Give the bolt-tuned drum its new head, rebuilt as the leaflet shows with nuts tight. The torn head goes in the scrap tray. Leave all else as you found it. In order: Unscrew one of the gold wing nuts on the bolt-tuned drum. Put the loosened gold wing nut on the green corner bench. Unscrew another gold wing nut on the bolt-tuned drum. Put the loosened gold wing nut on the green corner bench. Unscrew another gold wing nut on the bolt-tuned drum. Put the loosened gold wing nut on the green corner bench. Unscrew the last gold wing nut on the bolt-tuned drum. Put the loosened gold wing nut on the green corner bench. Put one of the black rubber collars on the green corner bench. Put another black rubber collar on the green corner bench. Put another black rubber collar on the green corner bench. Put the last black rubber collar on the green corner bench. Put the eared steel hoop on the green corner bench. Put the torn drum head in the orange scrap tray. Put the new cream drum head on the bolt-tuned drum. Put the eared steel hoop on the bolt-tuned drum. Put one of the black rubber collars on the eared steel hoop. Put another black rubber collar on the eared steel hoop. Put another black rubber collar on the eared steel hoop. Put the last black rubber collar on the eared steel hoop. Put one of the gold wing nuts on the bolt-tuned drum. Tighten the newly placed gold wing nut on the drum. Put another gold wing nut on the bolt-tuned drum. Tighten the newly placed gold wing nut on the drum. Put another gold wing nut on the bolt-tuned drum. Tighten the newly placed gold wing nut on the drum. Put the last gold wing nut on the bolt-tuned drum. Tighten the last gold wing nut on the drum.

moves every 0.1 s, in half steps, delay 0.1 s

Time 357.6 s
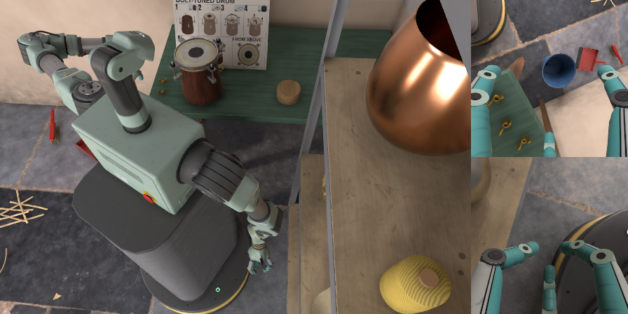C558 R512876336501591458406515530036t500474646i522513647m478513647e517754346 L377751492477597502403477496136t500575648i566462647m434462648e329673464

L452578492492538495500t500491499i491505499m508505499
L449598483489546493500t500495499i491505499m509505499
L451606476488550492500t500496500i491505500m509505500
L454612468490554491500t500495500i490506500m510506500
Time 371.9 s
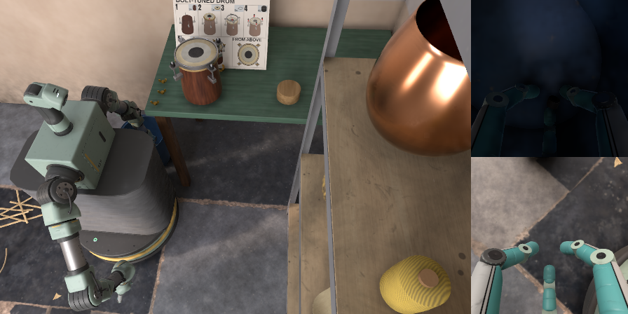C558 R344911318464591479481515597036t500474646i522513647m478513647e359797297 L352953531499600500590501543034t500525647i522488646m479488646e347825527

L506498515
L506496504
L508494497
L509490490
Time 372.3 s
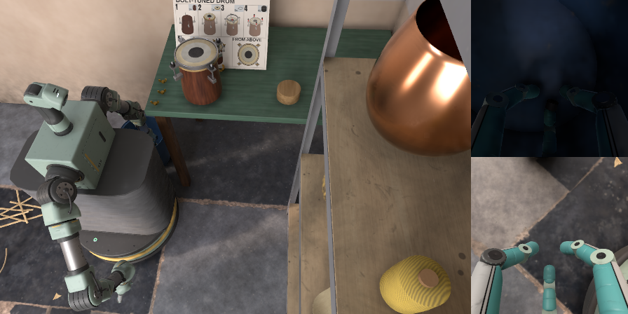C558 R344911318464591479481515597036t500474646i522513647m478513647e359797297 L353953533499600500590501543034t500525647i522488646m478488646e349824527

L510488492
hold
hold
L501498497499500498500
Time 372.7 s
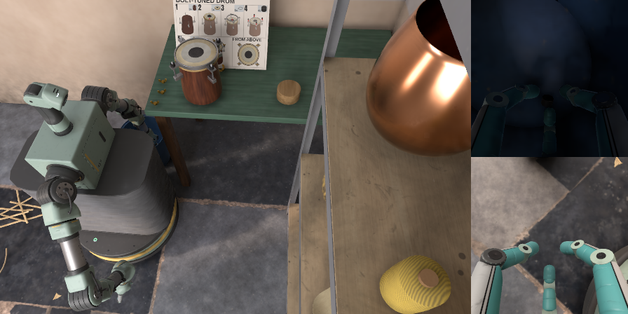C558 R344911318464591479481515597036t500474646i522513647m478513647e359797297 L354952532499600500590501543034t500525647i522488646m478488646e346823529

hold
hold
hold
L489500498500496500500
L481502494500492500500
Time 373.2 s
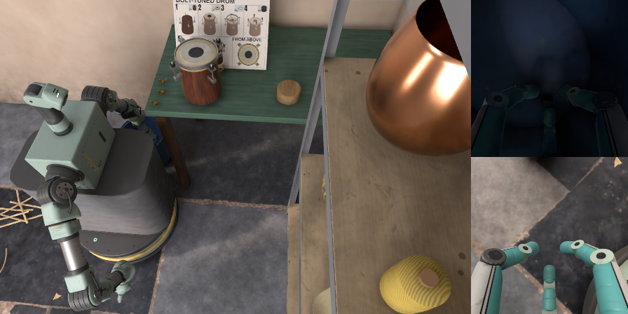C558 R344911318464591479481515597036t500474646i522513647m478513647e359797297 L354952531500600500590500543034t500525647i522488646m478488646e346823529

L478506493
L489508498
L500506504
L506502511
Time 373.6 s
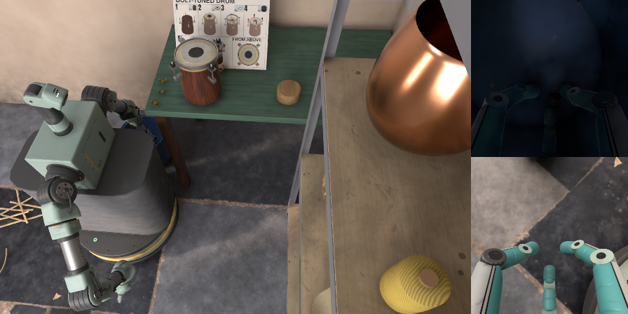C558 R344911318464591479481515597036t500474646i522513647m478513647e359797297 L351953531500600500589500546034t500525647i522488646m478488646e345824527

L507498514
L509498518
L505500513e541502496
L506498515e550502492
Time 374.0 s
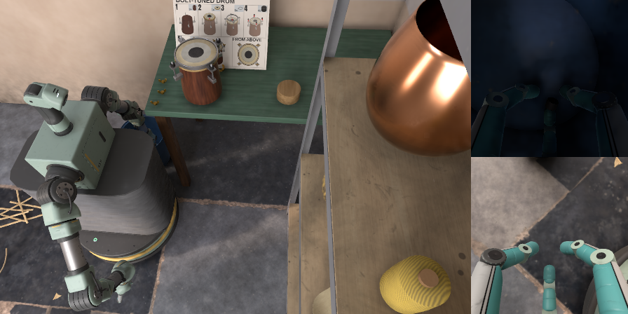C558 R344911318464591479481515597036t500474646i522513647m478513647e359797297 L352953533500600500589500546034t500525647i522488646m478488646e350824527

L506496515
L504492511
L495496487497500503500e481494511
L495496470e455496512
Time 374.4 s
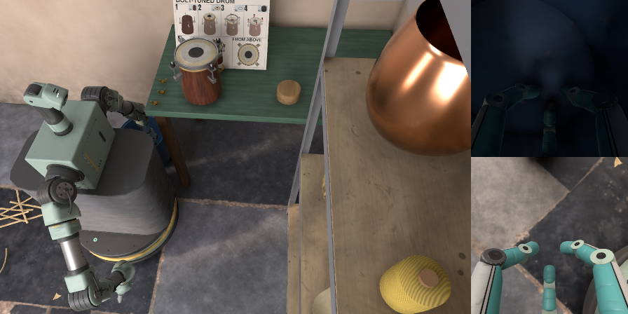C558 R344911318464591479481515597036t500474646i522513647m478513647e359797297 L353953535500600500589500546034t500525647i522488646m478488646e354824527

L502494476498500501500e440496511
L513488500504500499500e448494510
L513490512e469496507
Le487498505
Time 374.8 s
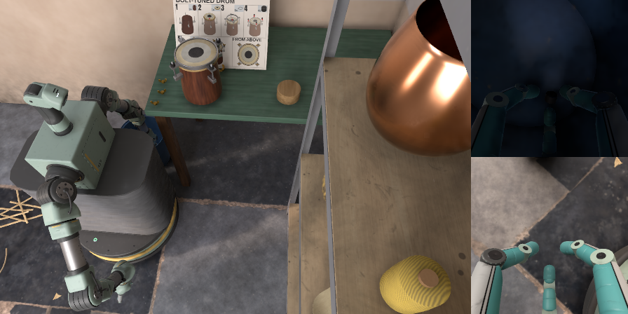C558 R344911318464591479481515597036t500474646i522513647m478513647e359797297 L354952532499600499589501546034t500525647i522488646m478488646e345823529

hold
hold
hold
L489502498501488497500
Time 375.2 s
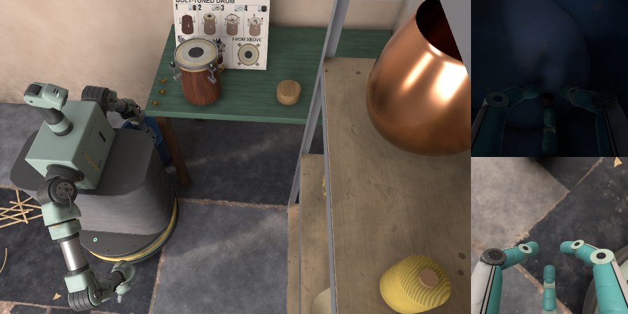C558 R344911318464591479481515597036t500474646i522513647m478513647e359797297 L354952533499600500589501546034t500525647i522488646m478488646e345823529

L477504496501478497500
L474510493499474498500
L487512499499478498500
L501508502
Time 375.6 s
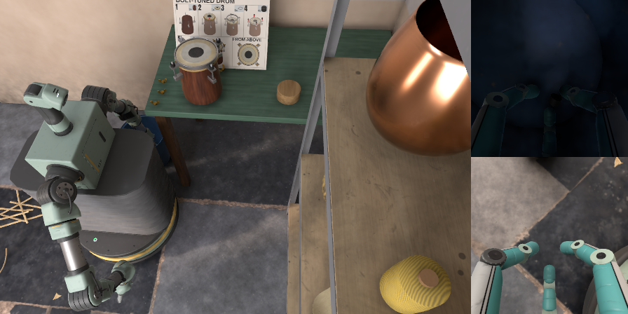C558 R344911318464591479481515597036t500474646i522513647m478513647e359797297 L351953532500600500582500557034t500525647i522488646m478488646e343825527

L506500511
L505492513500498500500
L506490515
L506490515e512490515
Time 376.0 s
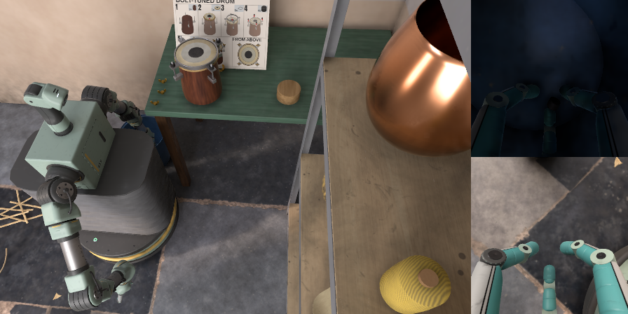C558 R344911318464591479481515597036t500474646i522513647m478513647e359797297 L352953534501600500580500560034t500525647i522488646m478488646e344824527

L506490515e515492512
L507492514e516494509
L506494515e512496504
Le510500503
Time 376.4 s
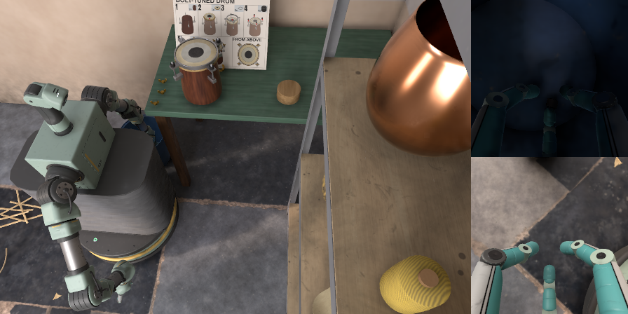C558 R344911318464591479481515597036t500474646i522513647m478513647e359797297 L353952536500600500580500560034t500525647i522488646m478488646e347823529

L504498505
L504498492
L508498480
L511498477e489500500
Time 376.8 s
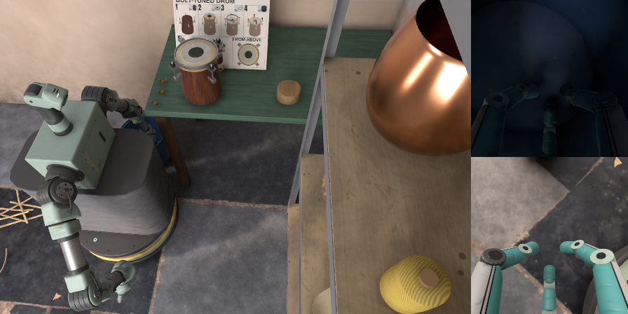C558 R344911318464591479481515597036t500474646i522513647m478513647e359797297 L354951536501600500580500560034t500525647i522488646m478488646e348823529

hold
L505498496
hold
hold
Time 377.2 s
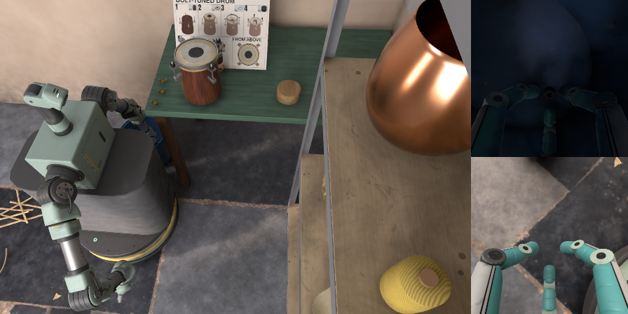C558 R344911318464591479481515597036t500474646i522513647m478513647e359797297 L355951534500600500580500560034t500525647i522488646m478488646e346823529

hold
L496506495498500501500t500493500i495503500m505503500
L496514495t500488500i490506500m510505500
L502518499501500502500t500498499i498501499m502501499e518522463
L503518503t500493497i492505496m509505496e507526455
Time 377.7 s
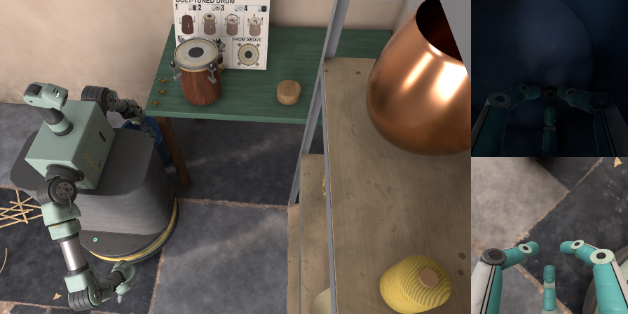C558 R344912318464591479481515597036t500474646i522513647m478513647e359797297 L355953533500600499580500560020t500517647i516491647m484491647e348825528

L501512502t500497500i496502500m504502500e503520456
L501510497499500498500t500494499i494503499m505503499e500514472
Lt500491496i489506495m510506495e499506492
Lt500488494i484510490m516509490
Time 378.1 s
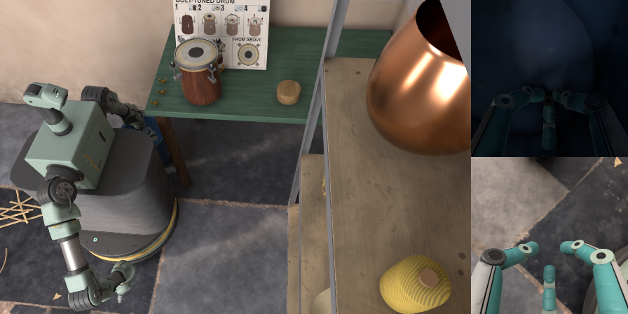C558 R344912318464591479481515597036t500474646i522513647m478513647e359797297 L355954534500600500580500560013t500514645i513492646m487492645e348827523

hold
hold
hold
hold
L504498494500502500500
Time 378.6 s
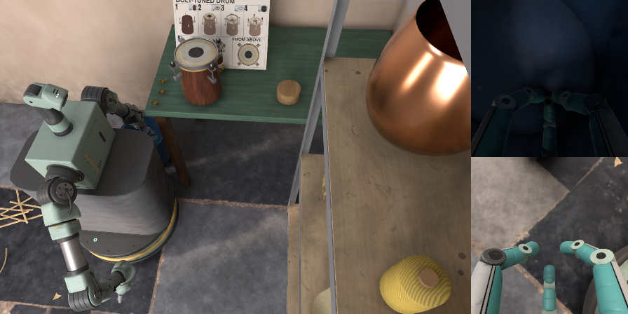C558 R344912318464591479481515597036t500474646i522513647m478513647e359797297 L355955534500600500580500560011t500513645i512492645m488494645e348827523

L502490495
L500484489496502500500e543478531
L493480492t500491495i488508493m512505493e554476531
L484478504499498503500t500493497i491507495m509503496e556478524
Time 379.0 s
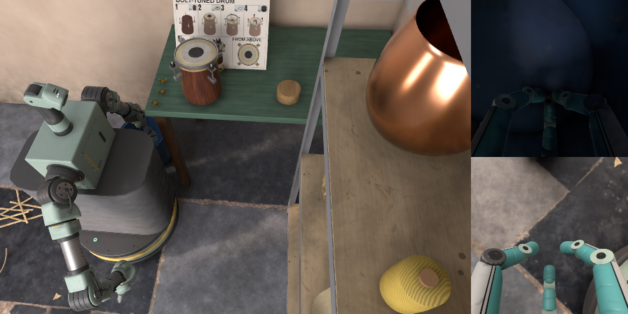C558 R344911318464591479481515597036t500474646i522513647m478513647e359797297 L356954533501600499581500559011t500513645i512492645m488494644e354824527

L483478511501498502500e546480519
L482476515e533480520
L482474509e527478522
L482470509e524476525
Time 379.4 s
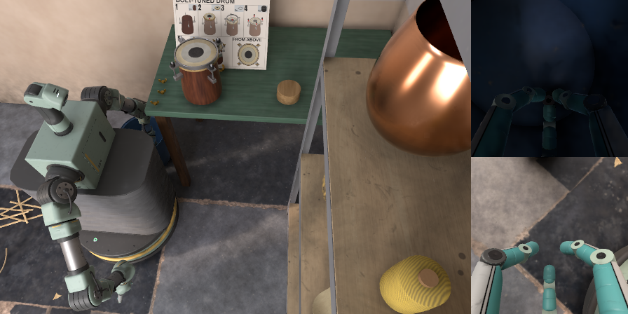C558 R344911318464591479481515597036t500474646i522513647m478513647e359797297 L353950534500600499580500560012t500513645i513493645m488493645e361821530

L486476507e516482522
Le509490512
hold
hold
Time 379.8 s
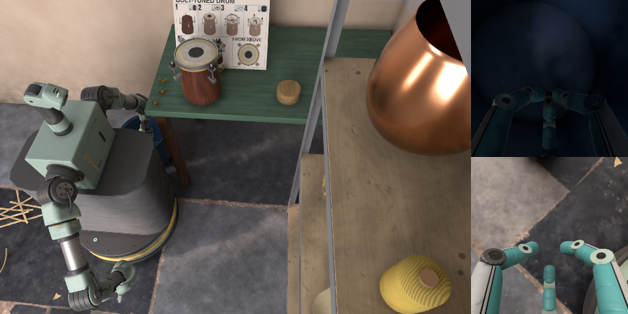C558 R344911318464591479481515597036t500474646i522513647m478513647e359797297 L351947536500600499580500560012t500513645i513493645m488493645e363819533

hold
L499498498
R500492500e500494500 L499492498e500494500
R500484500e500486500 L499484498e500486500
R500474500e500474500 L500474500e500474500
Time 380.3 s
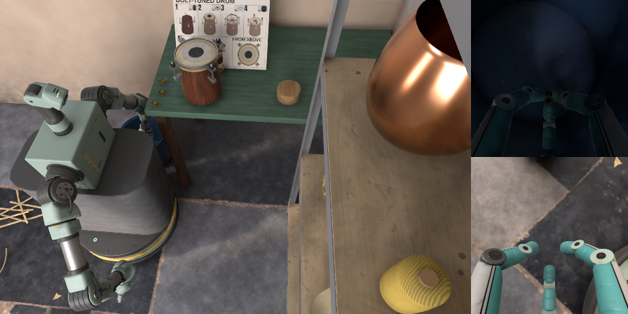C558 R344910318464591479481515597036t500474646i522513647m478513647e359796297 L350946535500600499580501560012t500513645i513493645m488493645e363818533

R500464500e501466502 L500464500e499466498
R500456500e501456502 L500456500e499456498
R498446501e500448500 L500446500e503448501
R498440501e499442496 L500438500e508442505
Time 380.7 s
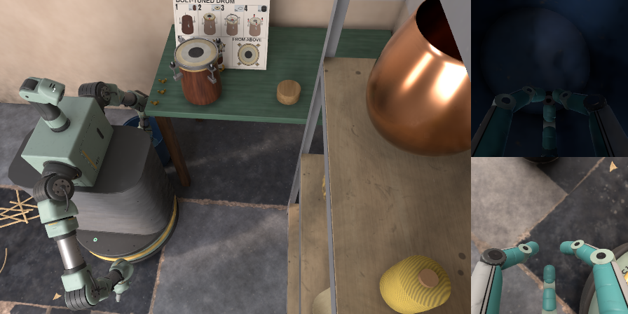C558 R344903318464591479481515597036t500474646i522513647m478513647e359789297 L351939535500600499580501560012t500513645i513493645m488493645e363811533

R498436501e499440496 L500436500e512438508
R500438500e500442496 L500438500t500492496i490505495m508504496e509440507
R500442500e501446497 L500444500e504446505
R499448498e500450500 L500448500e500450500
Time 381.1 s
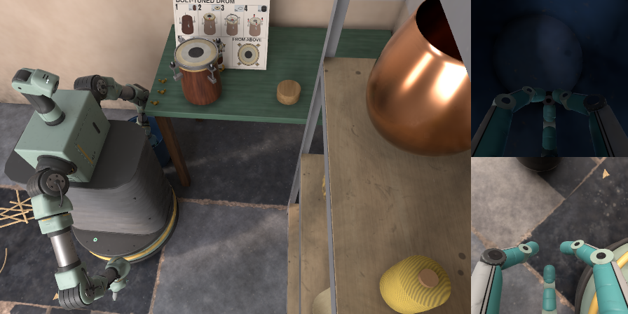C558 R344893318464591479481515597036t500474646i522513647m478513647e359778296 L351928535500600499580500560012t500513645i513492645m488493645e365800534

R497450499e500450500 L500448500e499450498
R498448501e501450502 L500446500e499448498
R500444500e500446500 L498444501e500446500
R500446500e500448500 L500446500e499448498
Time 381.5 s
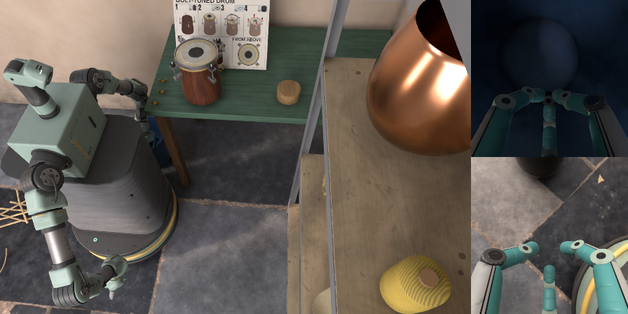C558 R344884318464591479481515597036t500474646i522513647m478513647e358769296 L351919535500600499580501560012t500513645i513492645m488493645e365791534

R500446500e500446500 L500446500e500448500
R498448501e501450502 L500448500e499448498
R500448500e501450502 L500448500e497450499
R500446500e500448500 L500446500e500448500
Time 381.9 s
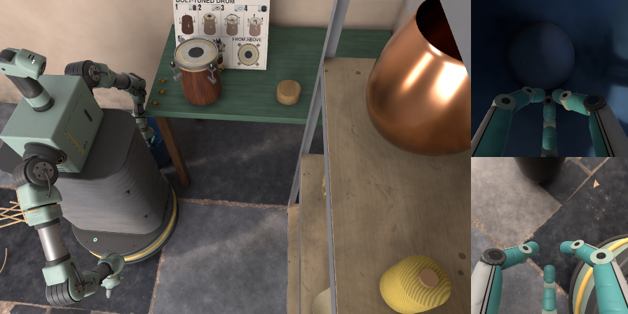C558 R344875318464591479481515597036t500474646i522513647m478513647e358760296 L351910536500600499580501560012t500513645i513492645m488493645e365782534

R500448500e500448500 L499446498e500448500
R498444501e500446500 L498444501i490507494e503446501
R500448500e501448502 L498448501e499448498
R498446501e502448499 L500446500e500448500
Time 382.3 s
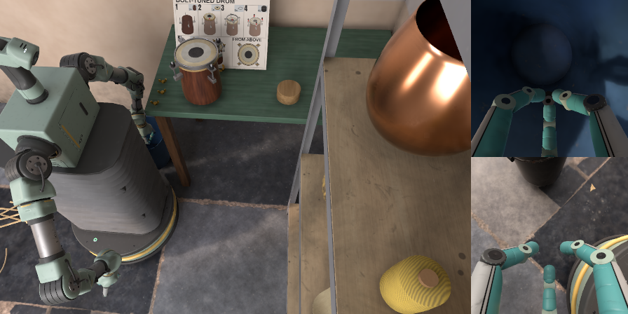C558 R344865318464591479481515597036t500474646i522513647m478513647e358751296 L351900536500600499580501560012t500513645i513492645m488493645e365773534

R500448500e501450502 L500450500e497450499
R498446501e500448500 L500448500e500448500
R500448500e500448500 L498448501e500450500
R498448501e500450500 L499446498e502448499
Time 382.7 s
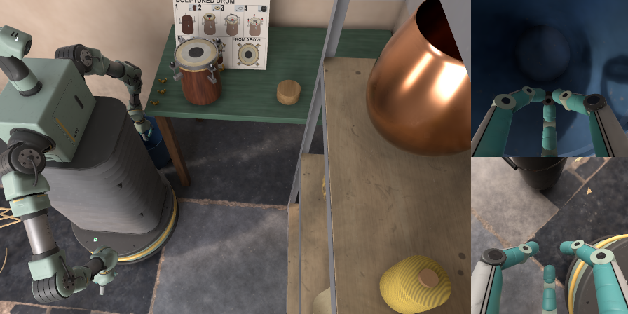C558 R344856318464591479481515597036t500474646i522513647m478513647e358742296 L351892535500600499580501560012t500513645i513492645m488493645e364764534

R500450500e501450502 L500448500e499450498
R500448500e501448502 L500448500e499448498
R500448500e503448501 L500448500e497450499
R498446501e502448499 L498446501e500448500
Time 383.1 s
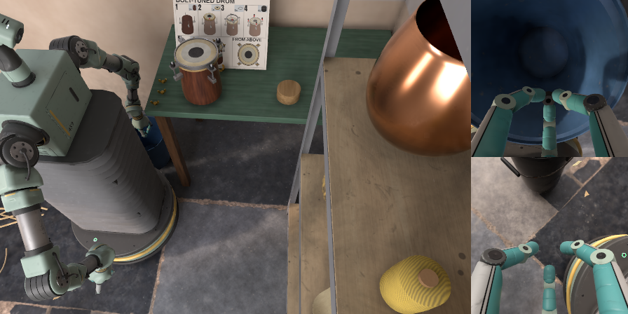C558 R344848318464591479481515597036t500474646i522513647m478513647e358733296 L351883535500600499580501560012t500513645i513492645m488493645e364755534

R498446501e500448500 L498446501e503448501
R498446501e500448500 L498448501e503450501
R499450498e500452500 L500450500e500452500
R500456500e501456504 L500456500e494456496
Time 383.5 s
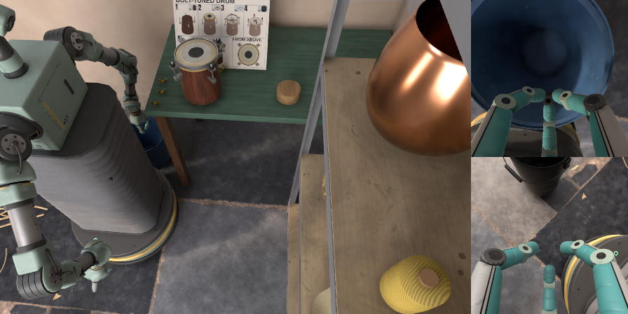C558 R344839318464591479481515597036t500474646i522513647m478513647e358724296 L351874535500600499580501560012t500513645i513492645m488493645e365746534

R500464500e503462508 L500464500e488462490
R498472501e502472506 L500474500e488474490
L500484500e493484494
Le500494500
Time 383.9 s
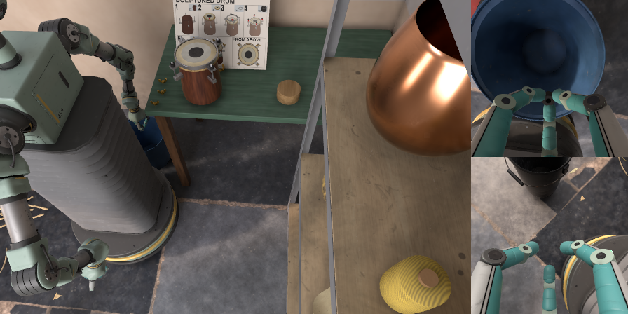C558 R344834318464591479481515597036t500474646i522513647m478513647e359719297 L351869536500600499580501560012t500513645i513492645m488493645e363741533

hold
hold
L498496501
hold
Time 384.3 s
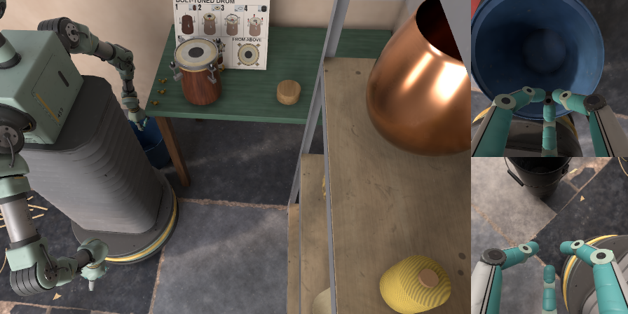C558 R344834318464591479481515597036t500474646i522513647m478513647e359719297 L351869535500600499580501560012t500513645i513492645m488493645e363741533

hold
R500522517 L500498500
R502552535
R504584558
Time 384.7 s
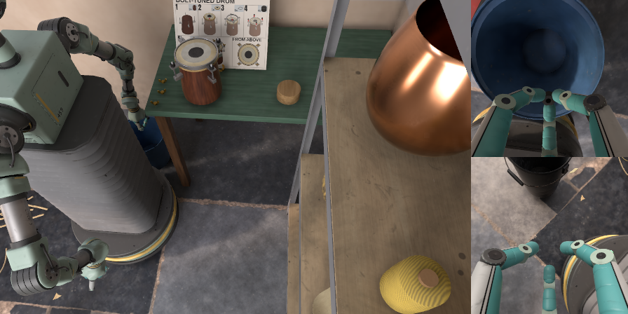C558 R344837320464591479481515597036t500474646i522513647m478513647e359722300 L351869535500600499580500560012t500513645i513492645m488493645e363741533

R506600568
R506610574e513596606
R507614576e507596619
R507614576e499592630
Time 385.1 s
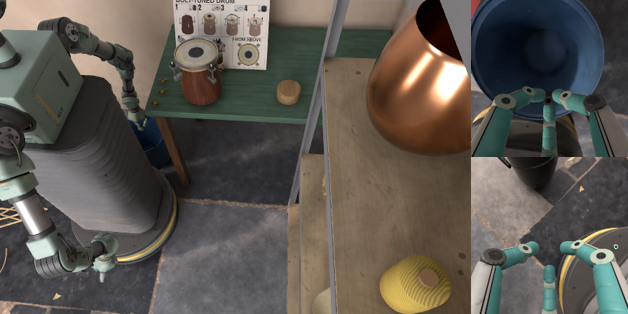C558 R345856332464591479481515597036t500474646i522513647m478513647e361738317 L351869535500600499580501560012t500513645i513492645m488493645e363741533

R506610574e488588641
R506594564
R505570547
R503540525
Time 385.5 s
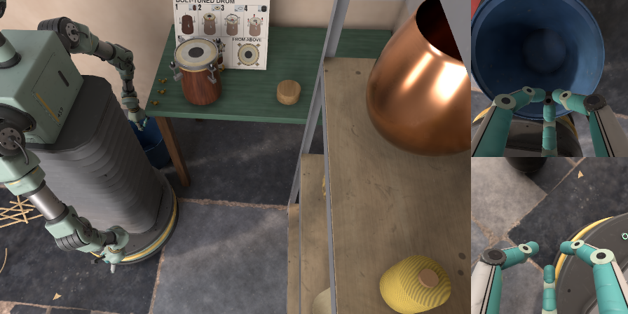C558 R346874344464591479481515597036t500474646i522513647m478513647e359752341 L351869535500600499580501560012t500513645i513492645m488493645e363741533

Lm509503496
hold
hold
hold
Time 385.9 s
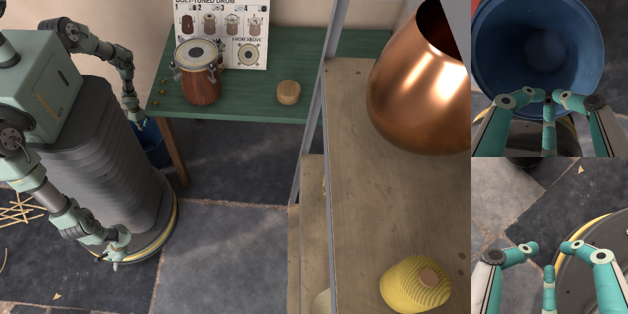C558 R346876345464591479481515597036t500474646i522513647m478513647e358754345 L351869535500600499580501560012t500513645i513492645m488493645e363741533

B501499502
B504495508
B508489517
B512482527
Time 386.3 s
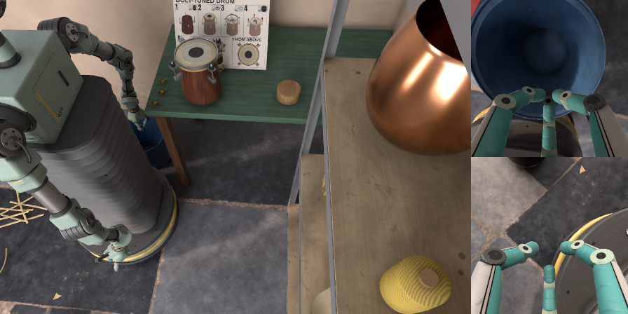C558 R349876344465591478479516596036t500474646i522513647m478513647e361754344 L349869534500600499579501562012t500513645i513492645m488493645e362741532

B516476537
B521470546
B525465554
B529460562
